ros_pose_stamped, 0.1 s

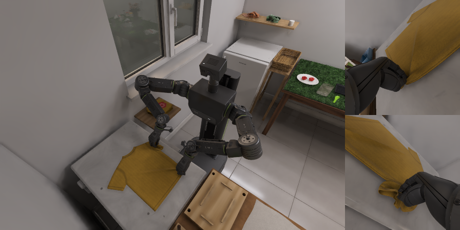R 459 -160 863, 0 0 -100, 100 -7 0, 0, tips 14 39 102, 18 50 105, 3 47 103, -10 45 102, -24 46 92. L 499 86 863, 0 0 -100, -100 7 0, 0, tips 13 -41 100, 17 -49 105, 2 -47 104, -10 -43 102, -23 -45 92. Base. Camera 876 364 1843, -52 -45 -72, -63 77 -3
right_pose: {position: {x: 0.4587, y: -0.1597, z: 0.8631}, orientation: {x: 0.730, y: 0.683, z: 0.001, w: 0.001}}
right_gripper: {position: 0.0000}
right_thumb: {thumb_x: 0.0141, thumb_y: 0.0387, thumb_z: 0.1016}
right_index: {index_x: 0.0178, index_y: 0.0500, index_z: 0.1049}
right_middle: {middle_x: 0.0035, middle_y: 0.0466, middle_z: 0.1034}
right_ring: {ring_x: -0.0104, ring_y: 0.0453, ring_z: 0.1020}
right_little: {little_x: -0.0236, little_y: 0.0462, little_z: 0.0917}
left_pose: {position: {x: 0.4991, y: 0.0864, z: 0.8632}, orientation: {x: 0.683, y: -0.731, z: 0.001, w: 0.001}}
left_gripper: {position: 0.0000}
left_thumb: {thumb_x: 0.0127, thumb_y: -0.0411, thumb_z: 0.1005}
left_index: {index_x: 0.0172, index_y: -0.0486, index_z: 0.1051}
left_middle: {middle_x: 0.0024, middle_y: -0.0475, middle_z: 0.1041}
left_ring: {ring_x: -0.0103, ring_y: -0.0432, ring_z: 0.1021}
left_little: {little_x: -0.0231, little_y: -0.0453, little_z: 0.0915}
base: {forward: 0.0000, left: 0.0000, turn_left: 0.000}

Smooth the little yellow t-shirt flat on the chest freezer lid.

right_pose: {position: {x: 0.4646, y: -0.1590, z: 0.8773}, orientation: {x: 0.730, y: 0.683, z: -0.004, w: -0.007}}
right_thumb: {thumb_x: 0.0165, thumb_y: 0.0589, thumb_z: 0.0902}
right_index: {index_x: 0.0167, index_y: 0.0348, index_z: 0.0989}
right_middle: {middle_x: 0.0038, middle_y: 0.0427, middle_z: 0.1016}
right_ring: {ring_x: -0.0104, ring_y: 0.0452, ring_z: 0.1020}
right_little: {little_x: -0.0235, little_y: 0.0467, little_z: 0.0917}
left_pose: {position: {x: 0.5020, y: 0.0866, z: 0.8684}, orientation: {x: 0.683, y: -0.731, z: -0.008, w: 0.006}}
left_thumb: {thumb_x: 0.0162, thumb_y: -0.0587, thumb_z: 0.0901}
left_index: {index_x: 0.0165, index_y: -0.0324, index_z: 0.0981}
left_middle: {middle_x: 0.0034, middle_y: -0.0409, middle_z: 0.1010}
left_ring: {ring_x: -0.0103, ring_y: -0.0431, ring_z: 0.1021}
left_little: {little_x: -0.0230, little_y: -0.0453, little_z: 0.0915}
